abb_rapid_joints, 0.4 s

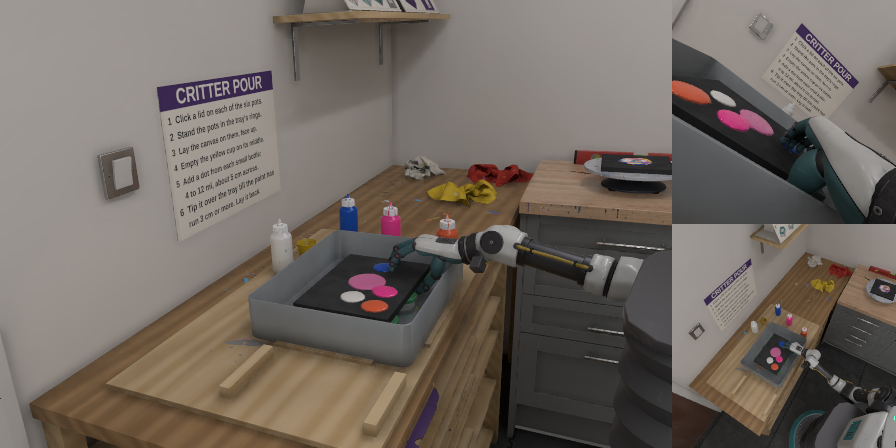R joints 12 10 86 30 -27 -21, 609 -261 60, 58 9 -81, 80 12 59, 60, tips 15 10 125, 21 84 125, 4 84 125, -13 85 122, -28 87 109. Torso joints 445. Base. Camera 75 756 568, 55 -78 -32, -83 -56 -4
MoveAbsJ [12.1,9.8,86.1,30.3,-26.7,-21.3], vmax, fine, tool0;
g_MoveTo 59.8;
Set_thumb [14.8,9.5,124.7];
Set_index [20.9,84.1,125.3];
Set_middle [4.2,84.4,125.5];
Set_ring [-12.7,85.1,122.0];
Set_little [-27.6,86.8,108.9];
Set_torso [445.0];
Set_base [0.0,0.0,0.0];

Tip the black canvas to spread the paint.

MoveAbsJ [11.6,10.1,85.1,35.4,-22.2,-26.3], vmax, fine, tool0;
g_MoveTo 50.7;
Set_thumb [14.9,12.4,124.2];
Set_index [20.9,79.1,125.3];
Set_middle [4.1,79.4,125.5];
Set_ring [-12.7,77.4,122.0];
Set_little [-27.6,78.8,109.0];
Set_base [0.0,-0.1,0.0];
